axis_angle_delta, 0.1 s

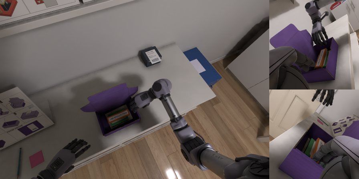R 413 -149 877, 0 21 -98, 2 98 21, 49, tips 15 15 124, 23 79 126, 5 79 125, -14 80 121, -35 80 109. L 300 220 970, 13 -23 -97, -49 83 -26, 96, tips 15 13 123, 26 -105 124, 5 -106 125, -16 -106 122, -39 -100 104. Base. Camera 215 -26 1662, 38 -18 -91, -42 -91 0

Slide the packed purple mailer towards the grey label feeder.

right position: 0.0 0.0 0.0; gripper: 4.9; thumb: 0.0 0.0 0.0; index: 0.0 0.0 0.0; middle: 0.0 0.0 0.0; ring: 0.0 0.0 0.0; little: 0.0 0.0 0.0
left position: 0.0 0.0 0.0; thumb: 0.0 0.0 0.0; index: 0.0 0.0 0.0; middle: 0.0 0.0 0.0; ring: 0.0 0.1 0.0; little: -0.1 -0.2 -0.1
base: -0.1 -0.8 0.0
